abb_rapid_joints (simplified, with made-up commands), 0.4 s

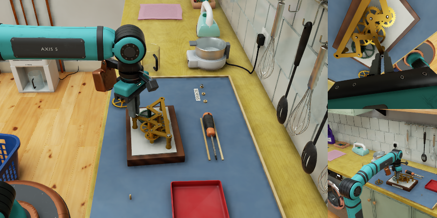R joints -5 -6 100 0 86 -142, 594 43 108, 0 0 -100, -54 -84 0, 10. Camera 654 -714 694, 3 79 -61, 100 -4 1
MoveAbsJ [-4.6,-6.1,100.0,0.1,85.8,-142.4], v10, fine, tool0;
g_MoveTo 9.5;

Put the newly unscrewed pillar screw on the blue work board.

MoveAbsJ [-4.7,-5.9,98.8,0.1,86.9,-141.7], v20, fine, tool0;
g_MoveTo 6.7;
